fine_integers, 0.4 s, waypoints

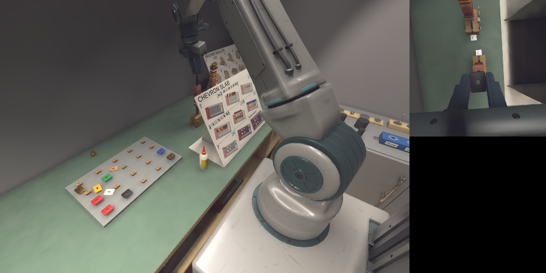R 596 -334 288, 0 -27 -96, -100 1 0, 22. Base. Camera 82 300 562, 46 -63 -62, -80 -60 1
59632,-33355,28779,20661,-20834,2931,2241,0,0,0

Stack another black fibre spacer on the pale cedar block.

59612,-33709,27355,20658,-20824,2955,1252,1,0,0
